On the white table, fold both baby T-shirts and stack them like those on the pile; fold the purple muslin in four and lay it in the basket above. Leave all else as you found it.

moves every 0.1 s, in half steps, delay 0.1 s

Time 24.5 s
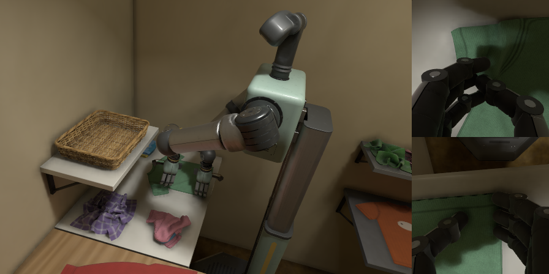C531 R529749521499600498477498403028t500476645i523522647m500522647r477522646e563657587 L481742522480598494484503599000t500504643i523500645m500491648r477500645e488638461

Rt500505500i500495500m500495500r500496501
R502502499i500495500
Rt500505500i500495500m500495500r500496500
Rt500505500i500495500m500495500r500495500
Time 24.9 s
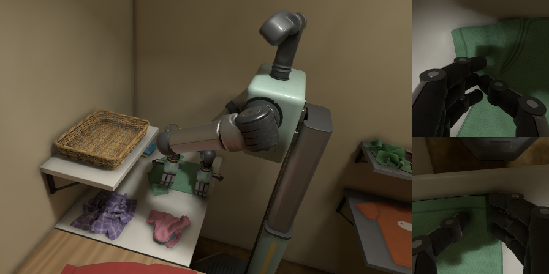C531 R529749521499600498477497403021t500480645i523518647m500519647r477519647e563657587 L481742522480598494484503599000t500506643i523498646m500492648r477498646e488638461

R502504499t500505500i500495500m500495500r500495500 Lt500499500
Rt500505500i500495500m500495500r500495500
Rt500505500i500495500m500495500r500495500
Rt500505500i500495500m500495500r500495500
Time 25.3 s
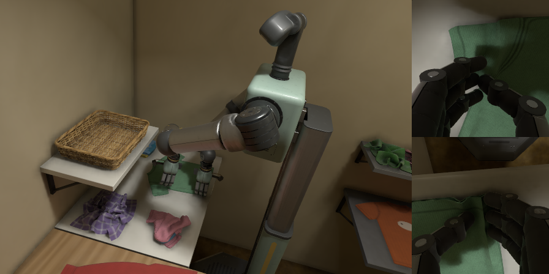C531 R528749521499600497477497403011t500485645i523513647m500513647r477514647e563657587 L481742522480598494484503599000t500506643i523498646m500492648r477498646e488638461

Rt500505500i500495500m500495500r500495500
R502502499t500505500i500495500m500495500r500495500
Rt500505500i500495500m500495500r500495500
R501504497t500505500i500495500m500494500r500495500
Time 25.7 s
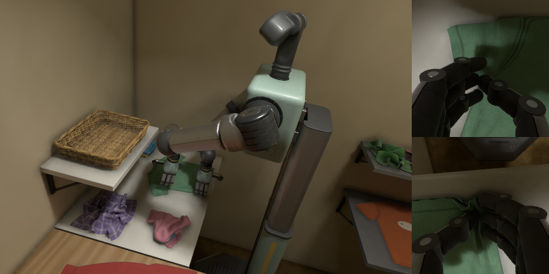C531 R528749521499600497477497403002t500489645i523507647m500509647r477508647e563657587 L481742522480598494484503599000t500506643i523498646m500492648r477498646e488638461

Rt500506500i500495500m500494500r500495500
R502504499t500501499i500496500m500499499r500495500
Rt500508497i500497499m500494498r500497499 Lm500504499
R502504499t500519491i500492496m500487495r500491496
